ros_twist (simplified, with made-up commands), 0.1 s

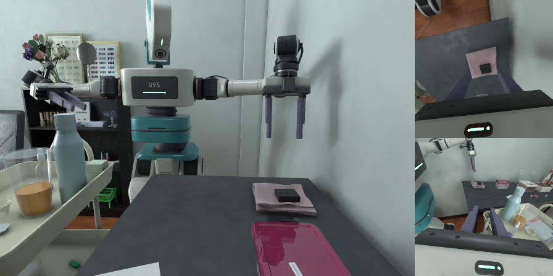R 341 -231 1000, 35 86 -37, 93 -37 0, 35. L 472 474 936, 21 -1 -98, 6 100 0, 76. Camera 1139 282 1072, -97 -5 -22, -5 100 1

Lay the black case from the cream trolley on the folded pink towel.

finished: true
